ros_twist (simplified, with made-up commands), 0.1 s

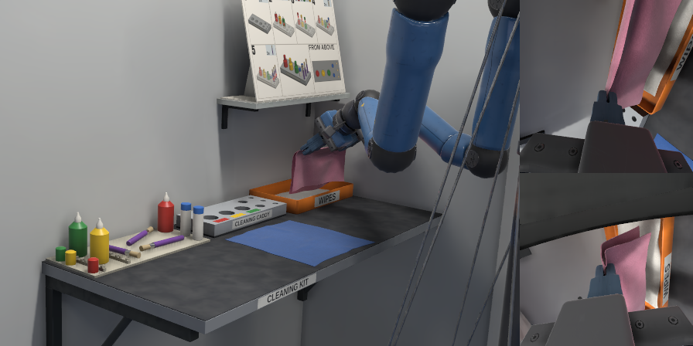R 572 -328 157, 78 3 -62, -62 -2 -79, 2. L 567 -150 167, 79 3 -62, -62 -2 -79, 2. Base. Camera -567 1476 517, 61 -77 -21, -78 -63 5

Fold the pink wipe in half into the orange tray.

right_twist: {linear: {x: 0.121, y: -0.001, z: -0.035}, angular: {x: 0.01, y: -0.24, z: 0.00}}
right_gripper: {position: 0.003}
left_twist: {linear: {x: 0.121, y: -0.002, z: -0.023}, angular: {x: 0.01, y: -0.26, z: 0.01}}
left_gripper: {position: 0.000}
cmd_vel: {linear: {x: 0.000, y: 0.000}, angular: {z: 0.00}}
